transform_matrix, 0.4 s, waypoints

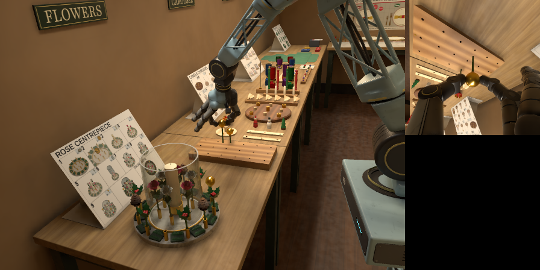R 600 -388 196, 12 -35 -93, 95 33 0, 28, tips 0 -27 176, 30 108 169, 0 25 178, -30 113 167. Camera 377 817 692, 23 -88 -41, -97 -22 -7
matrix: -0.301 0.946 0.125 0.600 0.878 0.325 -0.350 -0.388 -0.372 0.004 -0.928 0.196; gripper: 0.028; thumb: 0.000 -0.027 0.176; index: 0.030 0.108 0.169; middle: 0.000 0.025 0.178; ring: -0.030 0.113 0.167

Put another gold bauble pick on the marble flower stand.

matrix: -0.282 0.953 0.111 0.600 0.885 0.303 -0.353 -0.251 -0.370 -0.001 -0.929 0.265; gripper: 0.013; thumb: 0.000 -0.022 0.175; index: 0.030 0.109 0.169; middle: 0.000 0.018 0.176; ring: -0.030 0.115 0.166
